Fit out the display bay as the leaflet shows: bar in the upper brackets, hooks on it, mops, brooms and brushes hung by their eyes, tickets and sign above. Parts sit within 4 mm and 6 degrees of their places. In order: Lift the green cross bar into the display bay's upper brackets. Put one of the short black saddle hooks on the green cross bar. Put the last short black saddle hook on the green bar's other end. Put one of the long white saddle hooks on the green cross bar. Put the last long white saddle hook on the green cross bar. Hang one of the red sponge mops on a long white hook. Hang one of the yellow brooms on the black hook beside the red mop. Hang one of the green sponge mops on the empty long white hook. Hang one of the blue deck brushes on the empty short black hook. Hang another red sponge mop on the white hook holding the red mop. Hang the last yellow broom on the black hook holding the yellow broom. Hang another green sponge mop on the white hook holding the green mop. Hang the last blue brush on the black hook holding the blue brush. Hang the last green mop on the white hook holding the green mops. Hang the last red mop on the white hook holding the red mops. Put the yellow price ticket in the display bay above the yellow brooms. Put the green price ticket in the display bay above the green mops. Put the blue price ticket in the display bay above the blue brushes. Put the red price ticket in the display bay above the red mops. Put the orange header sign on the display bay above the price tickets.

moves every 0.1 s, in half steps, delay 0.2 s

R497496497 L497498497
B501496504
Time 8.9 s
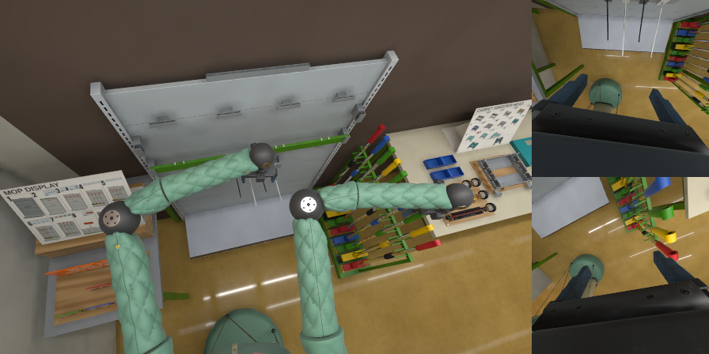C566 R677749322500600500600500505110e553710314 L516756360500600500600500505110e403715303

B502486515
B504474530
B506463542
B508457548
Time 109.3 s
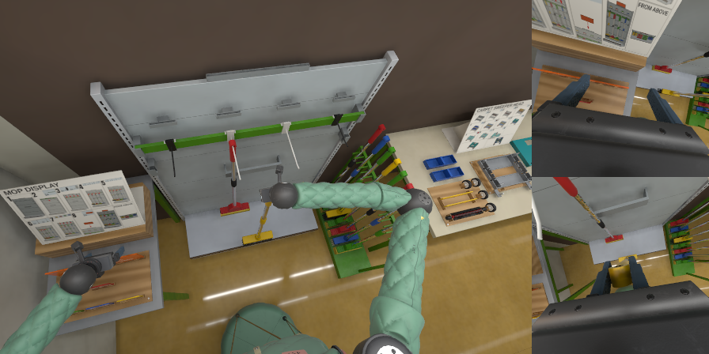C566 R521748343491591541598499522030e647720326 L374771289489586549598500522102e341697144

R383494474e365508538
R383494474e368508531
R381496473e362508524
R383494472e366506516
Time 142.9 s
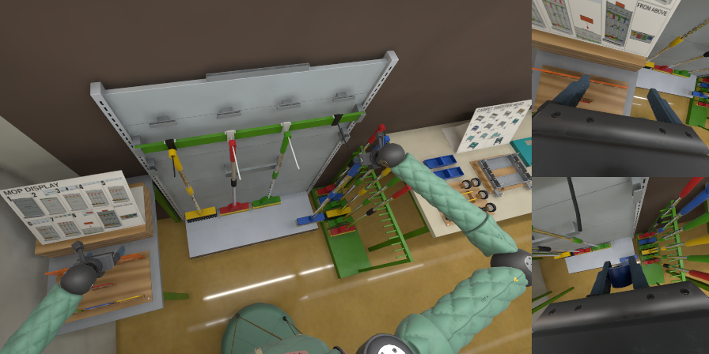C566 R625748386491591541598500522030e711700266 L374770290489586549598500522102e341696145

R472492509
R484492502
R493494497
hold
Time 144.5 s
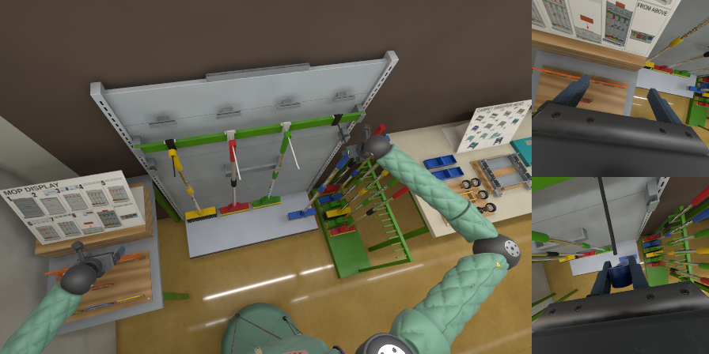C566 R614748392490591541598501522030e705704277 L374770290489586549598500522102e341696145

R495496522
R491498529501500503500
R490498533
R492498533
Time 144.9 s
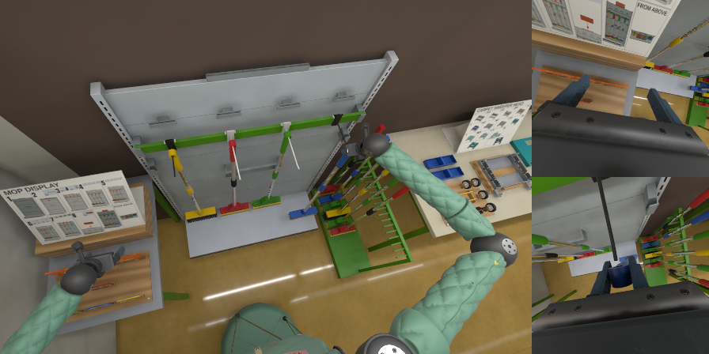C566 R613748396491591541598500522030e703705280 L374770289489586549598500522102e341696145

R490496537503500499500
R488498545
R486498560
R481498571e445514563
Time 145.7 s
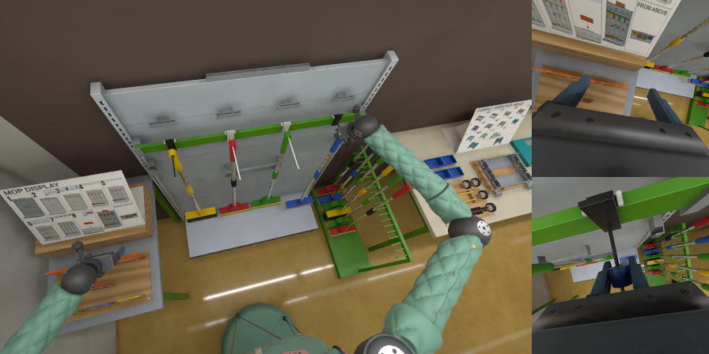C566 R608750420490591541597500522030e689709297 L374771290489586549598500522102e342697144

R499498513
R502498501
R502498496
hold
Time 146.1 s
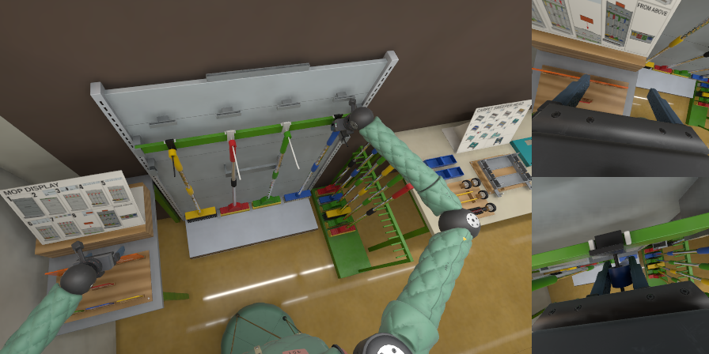C566 R606750426490590542598500522030e686710300 L374770290489586549598500522102e342697144

hold
hold
hold
R501500498500500500530
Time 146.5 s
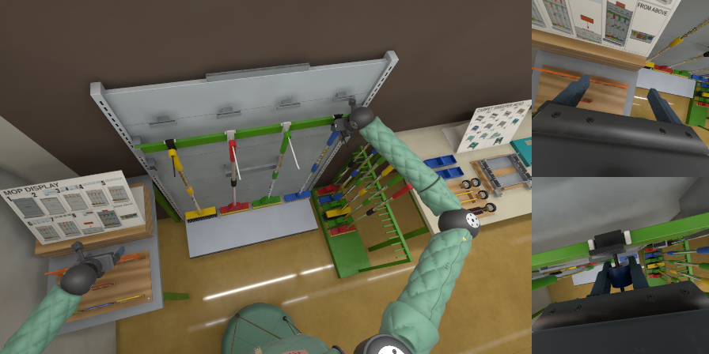C566 R606750426490590542597500522030e686710300 L374770289489586549598500522102e342697144

hold
hold
hold
R502496496
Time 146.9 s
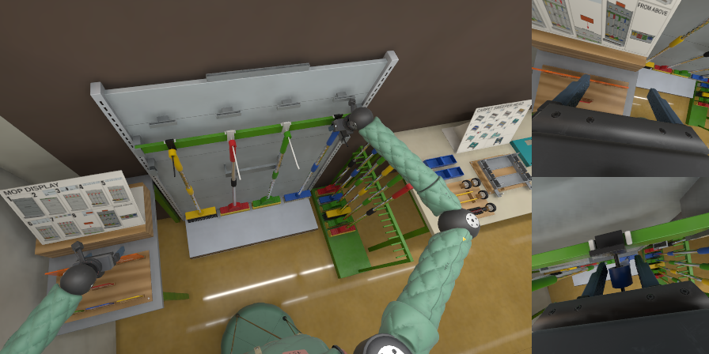C566 R606751426490590542598500522059e686710300 L374770289489586549598500522102e342697144

R503486493
R505470485
R511446470
R520424456
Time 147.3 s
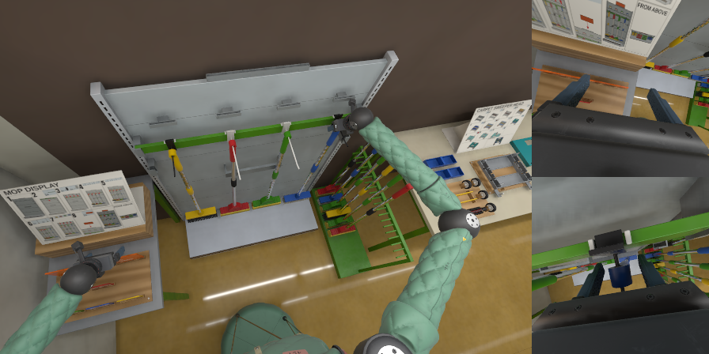C566 R606750426490590542598500522060e686710300 L374771290489586549598500522102e342697144

R538428440
R556452429e545476452
R574476424
R582490421
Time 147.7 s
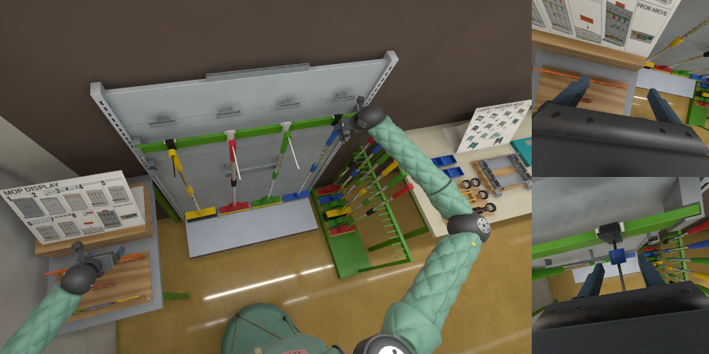C566 R612736415490590542598500522060e696704290 L374770290489586549598500522102e342697144

R587500418
R584502421
R588506421
R591510425
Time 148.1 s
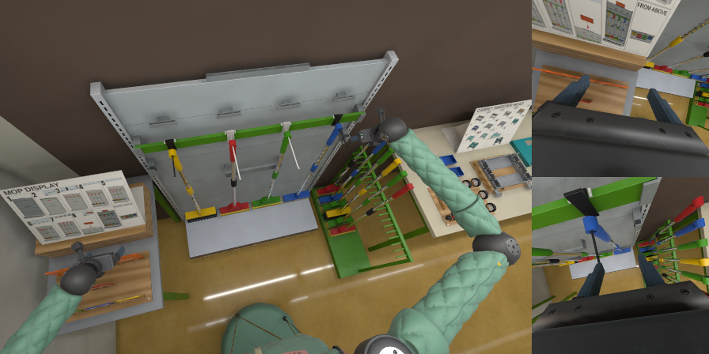C566 R628735399490590542598500522060e709700271 L374770289489586549598500522102e341697144

R590518431
R592524436
R595534444498500499500
R594540452
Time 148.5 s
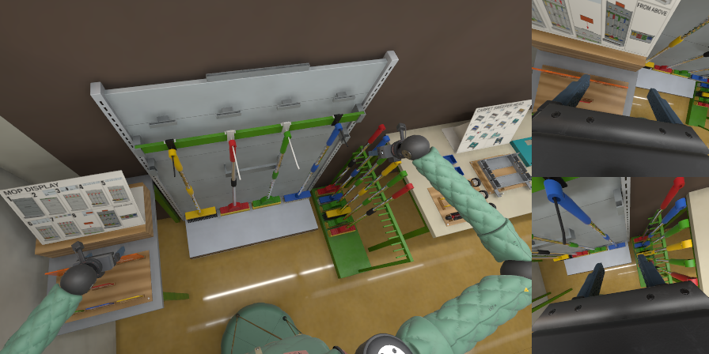C566 R646738384490590542597500522060e719694250 L374770289489586549598500522102e341697145

R594548457e520484437
R596554462
R593556469
R594562472
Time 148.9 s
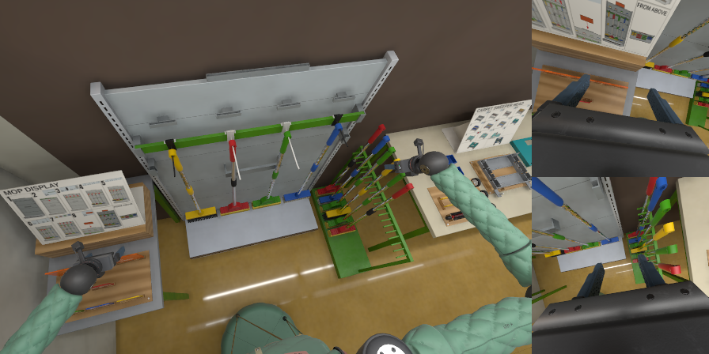C566 R666748374491590542598500522060e723690234 L374770289489586549598500522102e341697145

R594566476
R590564479
R590566481
R587564482e502506490
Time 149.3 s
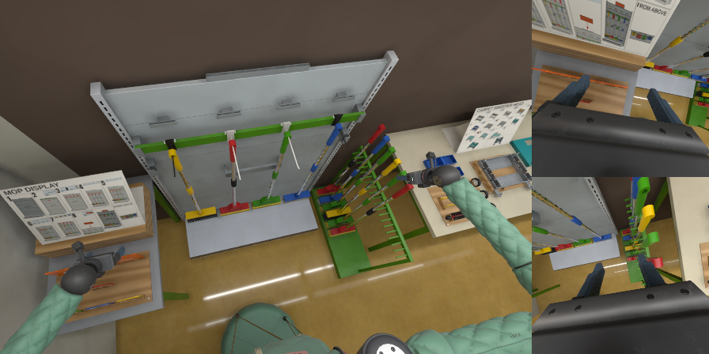C566 R686761369490590542598500522060e725686226 L374770289489586549598500522102e341697145

R573552484e501508498
R554538487
R531522490498500499500
R516508494
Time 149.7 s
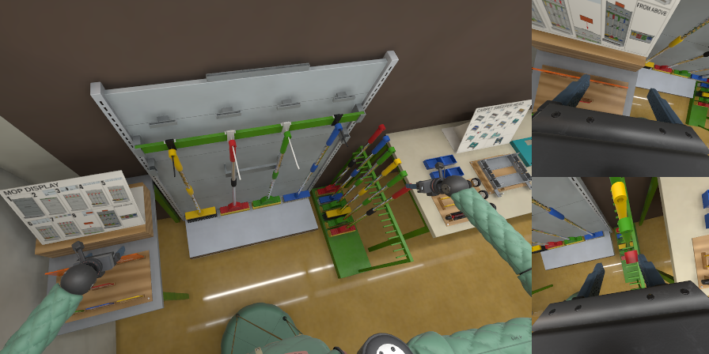C566 R701773366490590542597500522060e725686223 L374770290489586549598500522102e341697145

R503500497
hold
hold
hold
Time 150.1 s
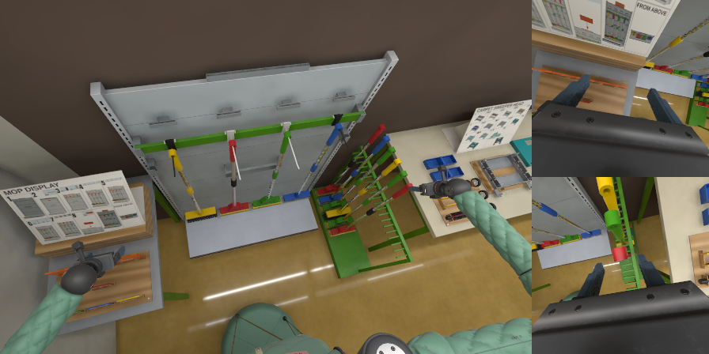C566 R706777365490591541597500522060e725686223 L374770290489586549598500522102e341697145

hold
hold
R497496497
R495496496
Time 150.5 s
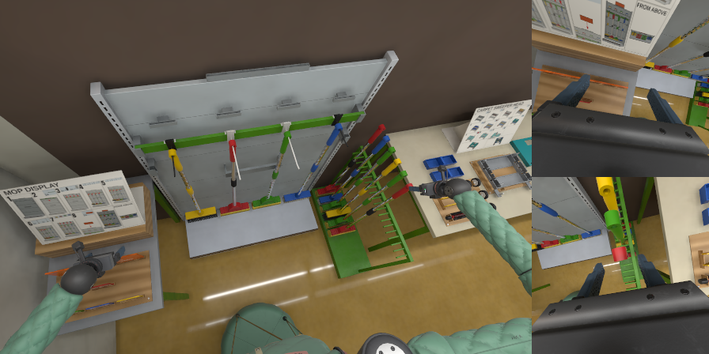C566 R706777365491591541597500522060e725686223 L374770290489586549598500522102e341697145

hold
hold
hold
hold
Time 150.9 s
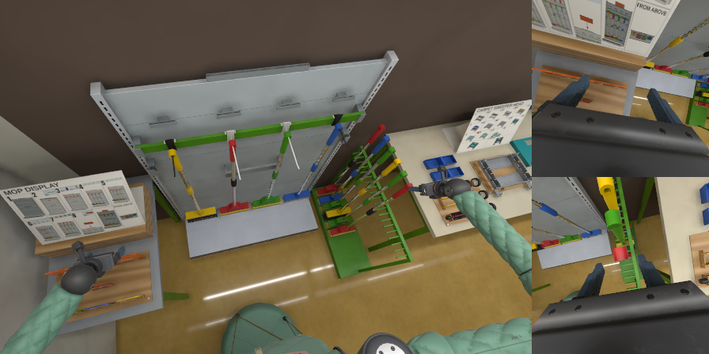C566 R706777364491591541598500522060e725686223 L374770290489586549598500522102e341697145

hold
hold
hold
hold
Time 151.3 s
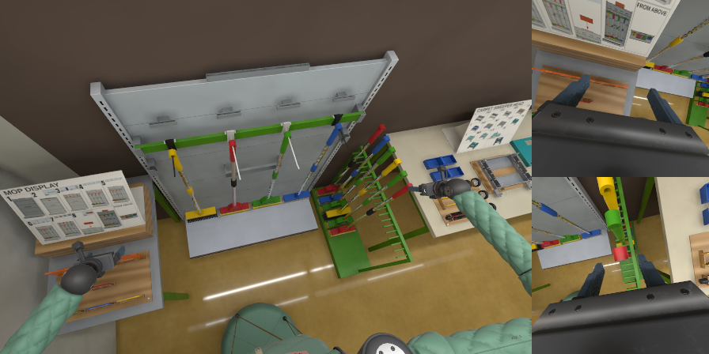C566 R706777364491591541597500522060e725686223 L374770290489586549598500522102e341697145

R498498499
R498508504
R495524511
R493546521
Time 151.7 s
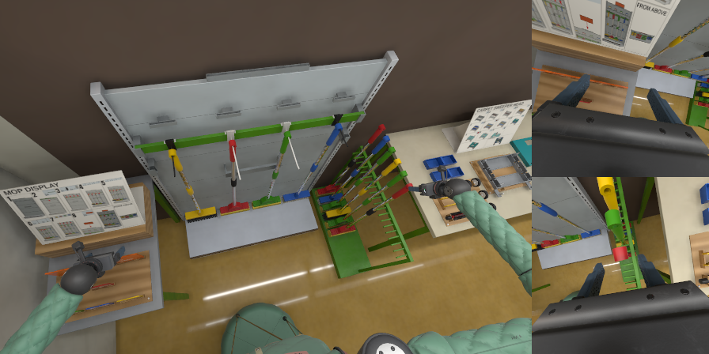C566 R706777365491591541597500522060e725686224 L374770290489586549598500522102e341697145

R491560529
R492558527
R495540520
R499520508
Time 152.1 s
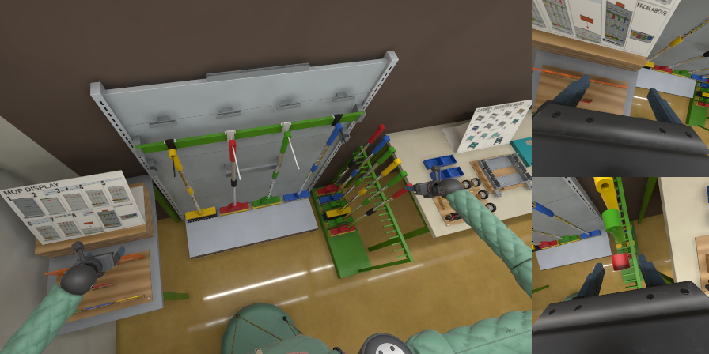C566 R705786369490591541597500522060e724689230 L374770289489586549598500522102e341697145

R498504499
R497498497
hold
hold
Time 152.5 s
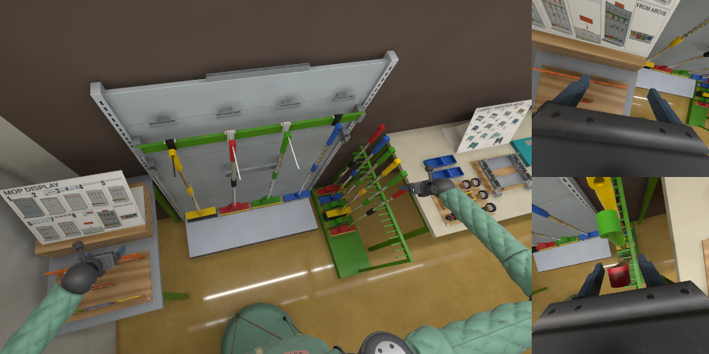C566 R704792372491591541598500522060e723691234 L374770290489586549598500522102e341697145

R499496497500500500460
R499496497500500500460
R499496497500500500460
R499496497500500500460
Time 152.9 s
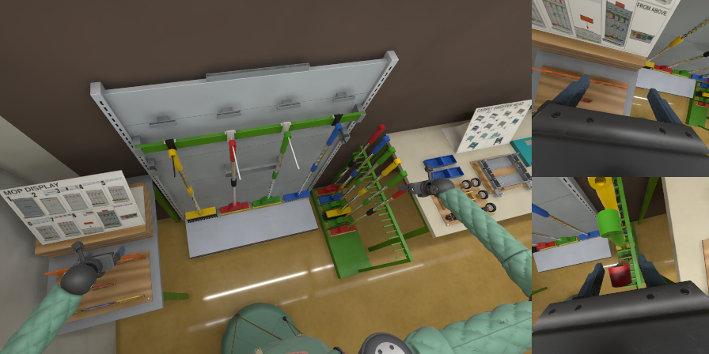C566 R704793372491591541597500522060e723691235 L374770290489586549598500522102e341697145

R499494497500500500471
hold
hold
hold
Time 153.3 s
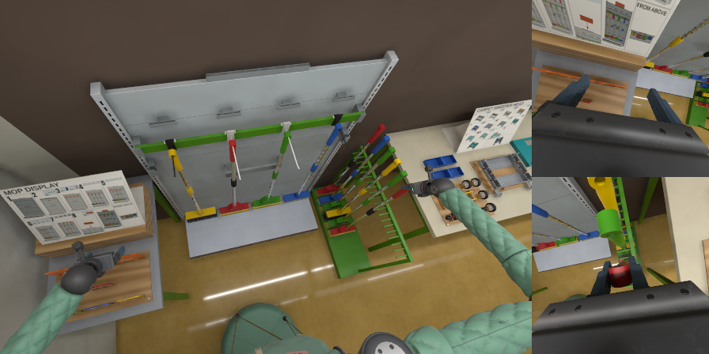C566 R704793372490591541597500522030e723691235 L374770290489586549598500522102e341697145

hold
hold
hold
hold
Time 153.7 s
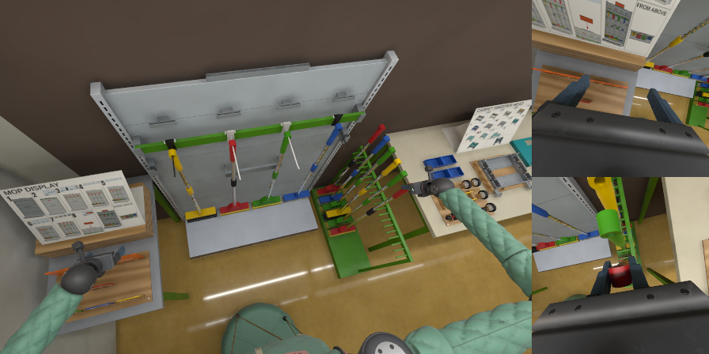C566 R704793372490591541597500522030e723691235 L374770290489586549598500522102e341697145

hold
hold
hold
R498482495502500501506
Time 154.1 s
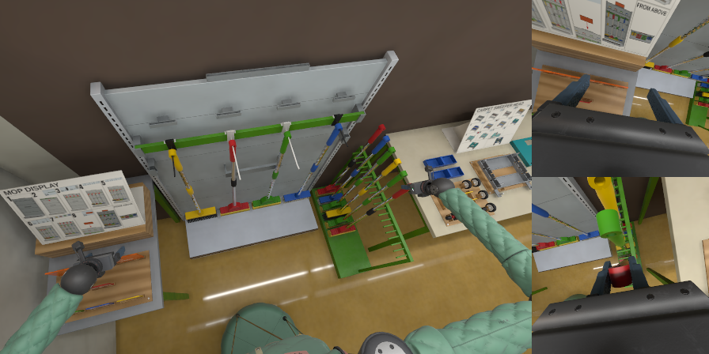C566 R704793372490591541597500522030e723691235 L374770290489586549598500522102e341697145

R498470495
R494452495
R485440493501500498500
R467444490
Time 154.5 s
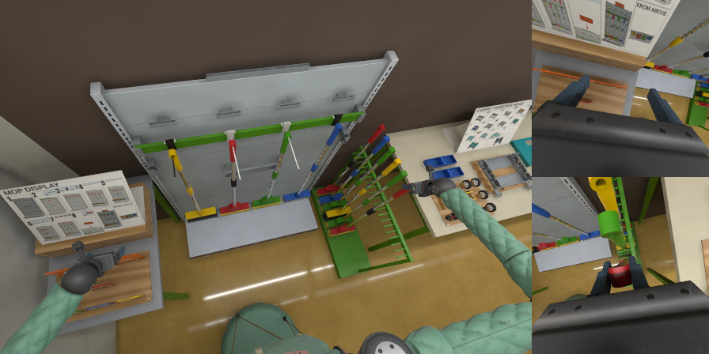C566 R704790372490591541597501522030e723690233 L374770290489586549598500522102e341697145

R447456485
R423462481
R408460476
R400448475e501504498
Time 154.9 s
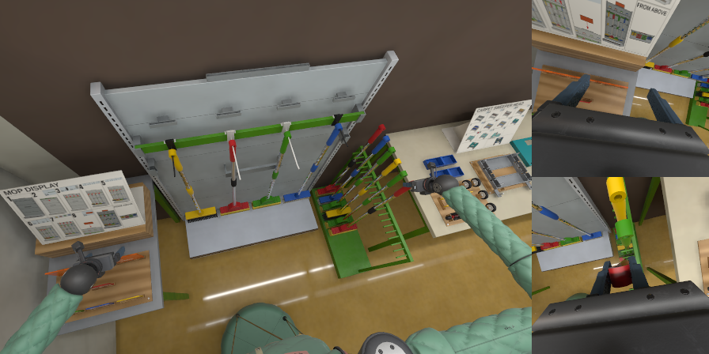C566 R698781371491591541598499522030e724688230 L374770289489586549598500522102e341697145

R401434475e500506500
R406428480e499506506
R403428483e496506518
R400434488e495512531
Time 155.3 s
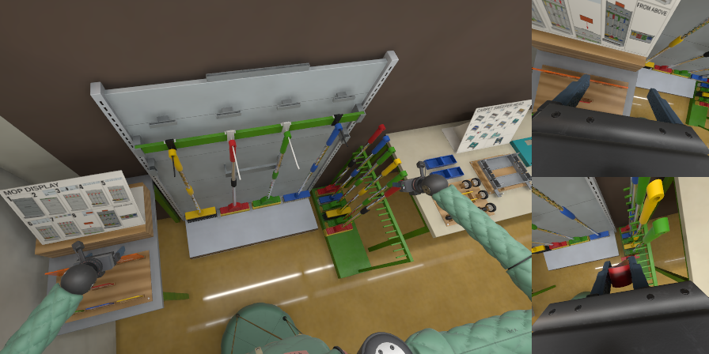C566 R676770366491591541598500522030e724688229 L374770290489586549598500522102e341698145

R394442492
R393450500
R389462503
R384464505
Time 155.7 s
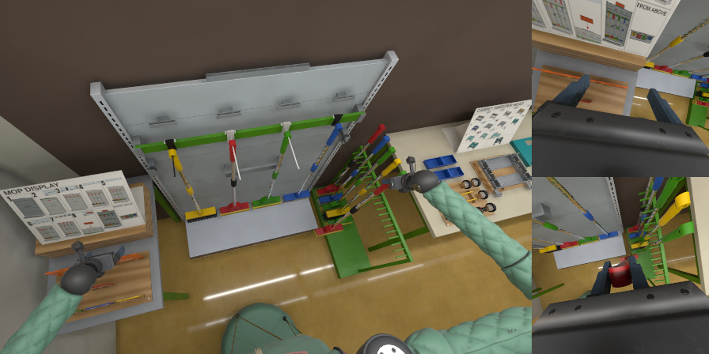C566 R658758365491591541598500522030e723689233 L374770290489586549598500522102e341697145

R387468502
R387472498
R384476494
R385482488
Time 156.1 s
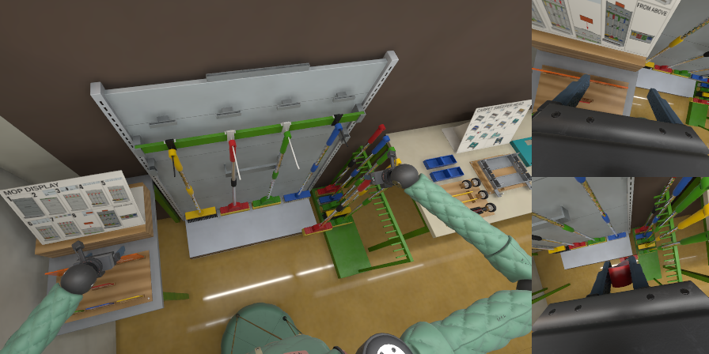C566 R634752366491591541598499522030e720694246 L374770290489586549598500522102e341697145

R385484483
R386486480e454526587
R385488477e448522591
R388490476
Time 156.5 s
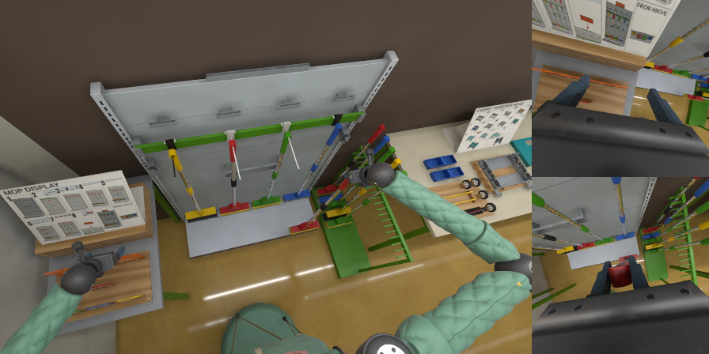C566 R607749365491591541598499522030e711701267 L374770290489586549598500522102e341697145

R387492473
R386494471
R387494469
R389494468
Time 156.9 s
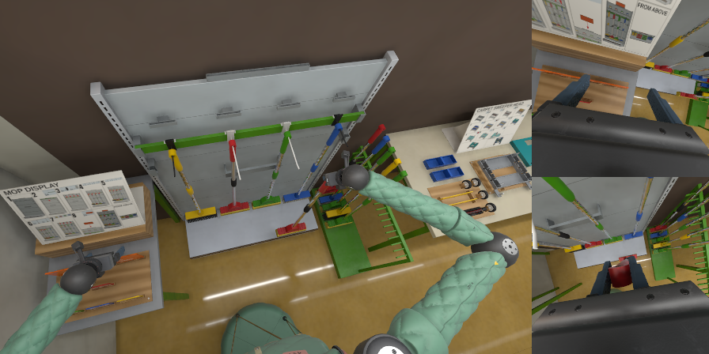C566 R583748361491591541598499522030e699706285 L374770290489586549598500522102e341697144

R390494471e415522587
R389496470e406518587
R389496470e401520583
R389498468e397522579
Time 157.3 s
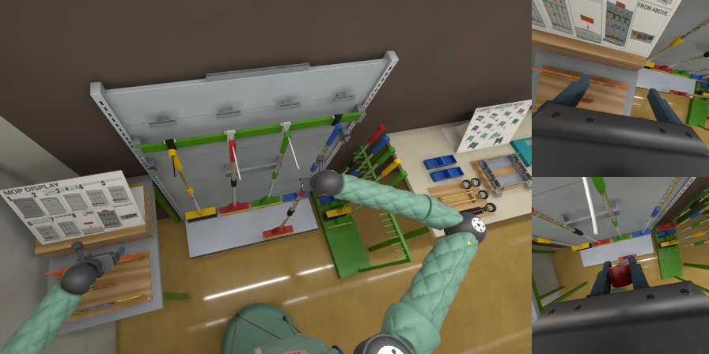C566 R562748356491591541598499522030e688710298 L374771290489586549598500522102e341697144

R387496469e391522576
R389494470e385520571
R392494471e386516563
R399494472e392512555
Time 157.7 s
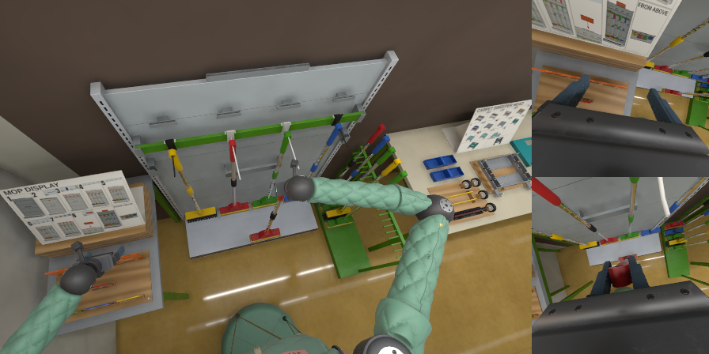C566 R538748351491591541598499522030e667714315 L374771289489586549598500522102e341697144

R402494478501500503500e391510548
R411494493
R418496507
R435496517
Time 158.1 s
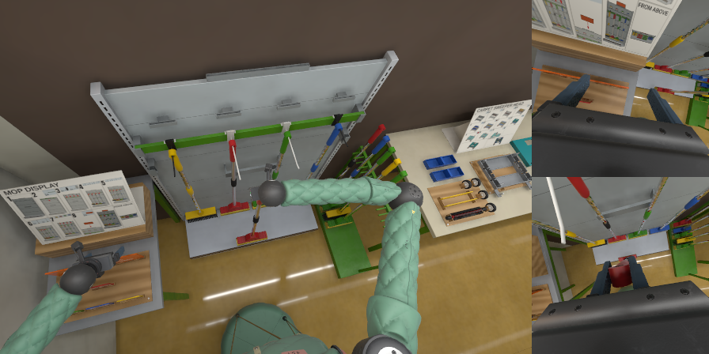C566 R513748346491591541598499522030e640716329 L374771289489586549598500522102e342697144

R452496520
R470494513
R485494504
R496492498
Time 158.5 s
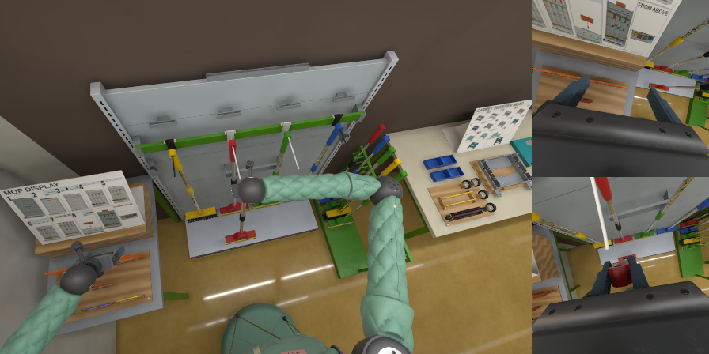C566 R499748350491591541598500522030e629717333 L374771290489586549598500522102e341697144

R502494496
hold
hold
hold
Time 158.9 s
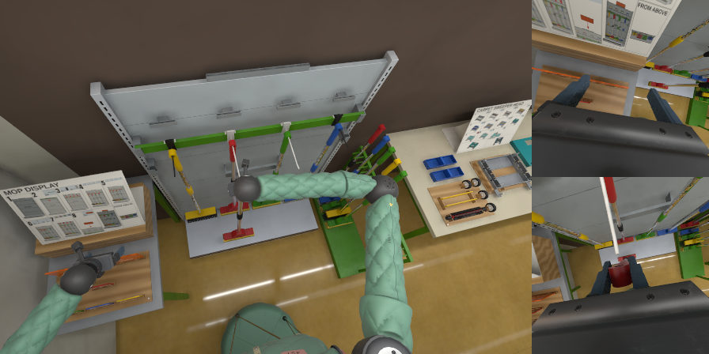C566 R498748350491590542598500522030e628717333 L374770289489586549598500522102e342697144

hold
hold
R504496500
R506496501
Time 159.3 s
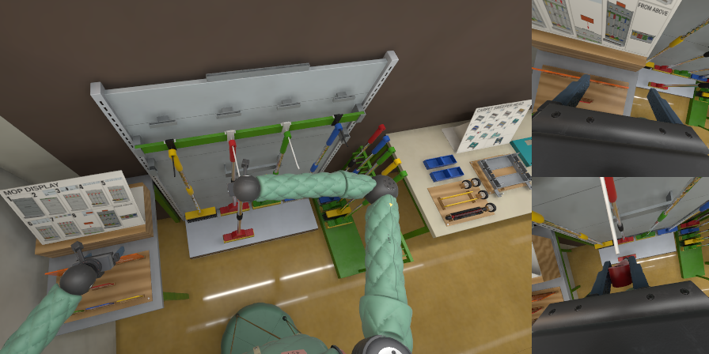C566 R498748350491591541598500522030e628717333 L374771289489586549598500522102e342697144

hold
R505496498
hold
hold
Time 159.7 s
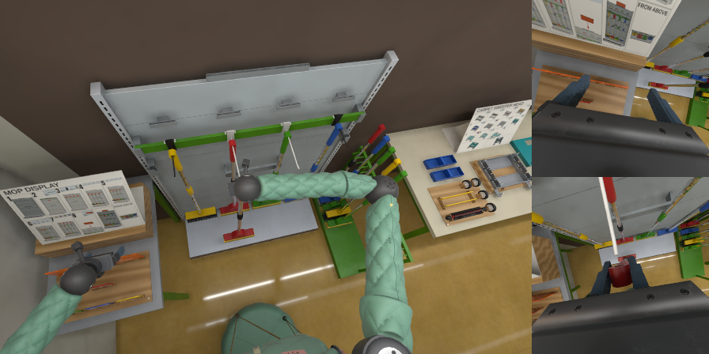C566 R498748351491591541598500522030e628717333 L374771289489586549598500522102e342697144

hold
hold
R502494505
R500494515
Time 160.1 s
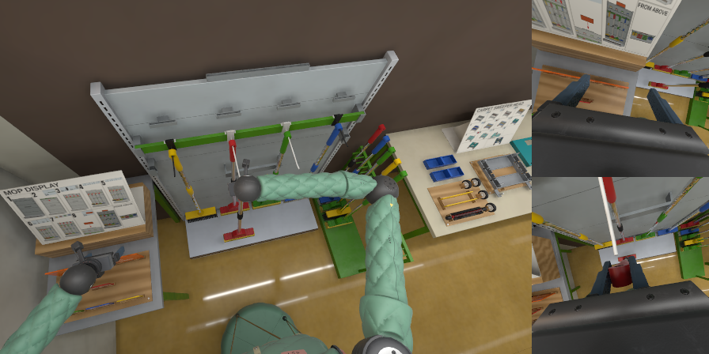C566 R498748351491590542598500522030e628718333 L374771289489586549598500522102e341697144

R497496525502500501500e488498503
R495496531e489496504
R494496532e485496504
R493496534e485500504
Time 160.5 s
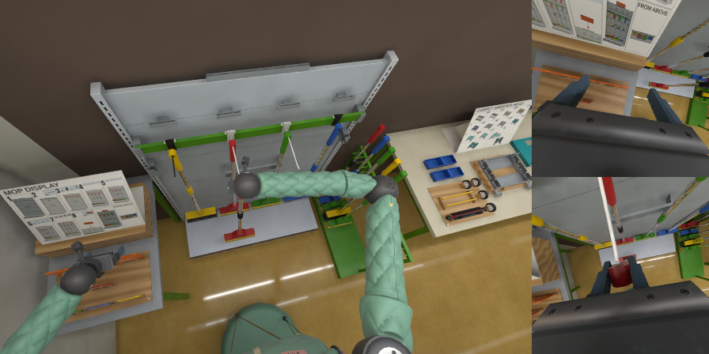C566 R497748355491591541598500522030e628717333 L374771289489586549598500522102e342697144

R493498541502500501500e480502504
R491500549e478500505
R487498562e471500507
R486496570e468498508
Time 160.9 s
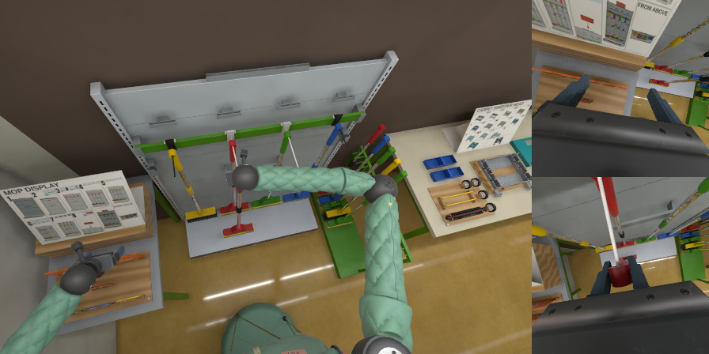C566 R496749362490590542598500522030e626717334 L374771289489586549598500522102e342697144

R485496572e468498508
R487494569e464500508
R491496549e466500507
R496498529e476500505
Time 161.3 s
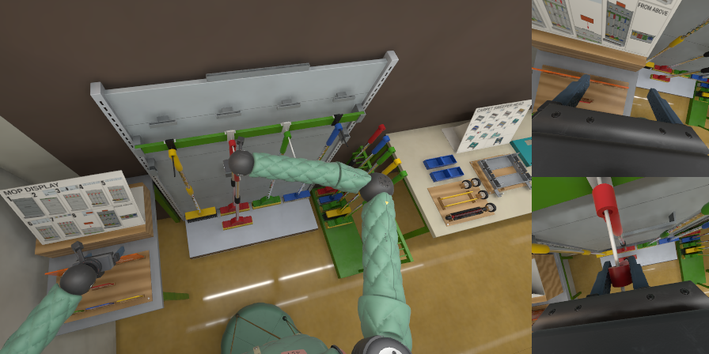C566 R492750378491590542598500522030e621716335 L374771290489586549598500522102e342697144

R500498511
R502498501
R503498497
hold
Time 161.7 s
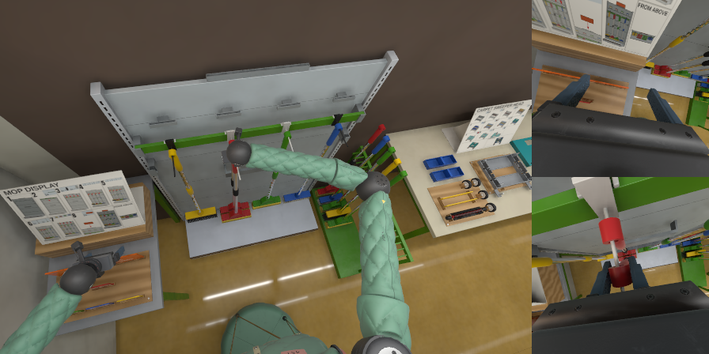C566 R491750384490590542598500522030e620715336 L374771289489586549598500522102e342697144

hold
hold
hold
R503498497500500500530
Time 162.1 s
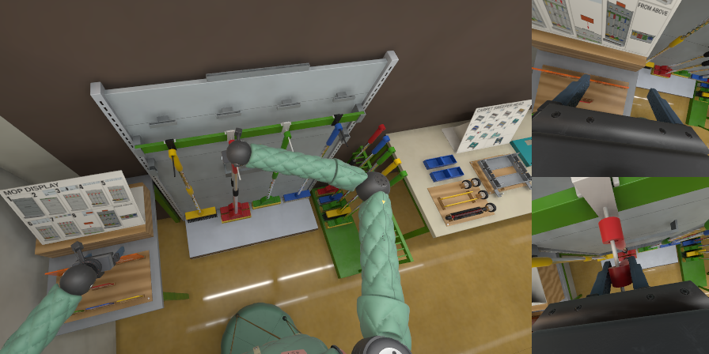C566 R491750384491590542598500522030e619715336 L374771289489586549598500522102e342697144

hold
hold
R503498499
hold
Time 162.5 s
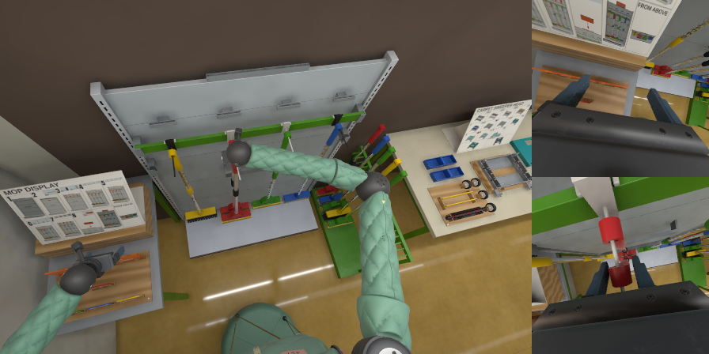C566 R491750384491590542598500522060e619715336 L374771289489586549598500522102e342697144

hold
R504490495
R506476487
R512456479
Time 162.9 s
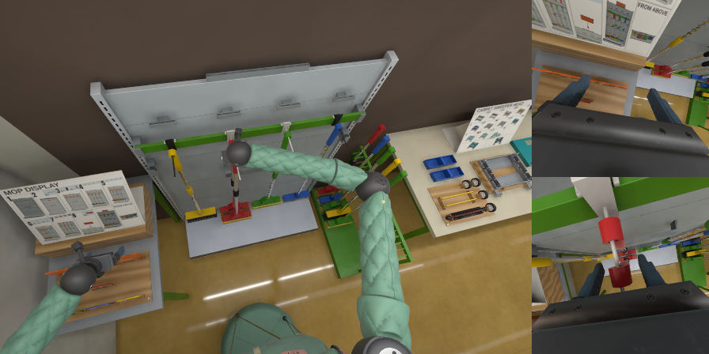C566 R491750384491590542598500522060e619715336 L374771289489586549598500522102e342697144

R519432471
R536428474
R557442486e537474495
R580466503e556484488
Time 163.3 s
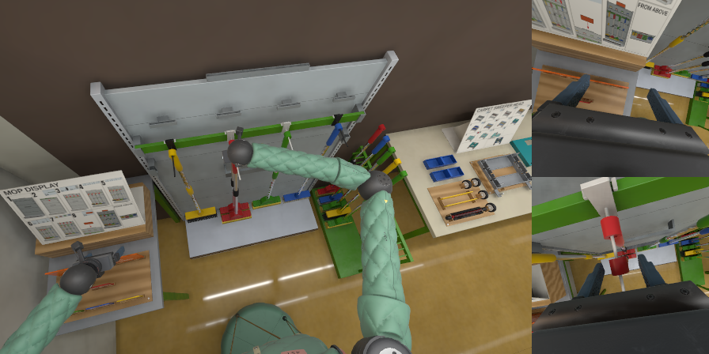C566 R493740380491590542598500522060e623711335 L374771289489586549598500522102e342697144

R602482517e575494479
R612492524e585500472
R615496527e586498469
R616496526
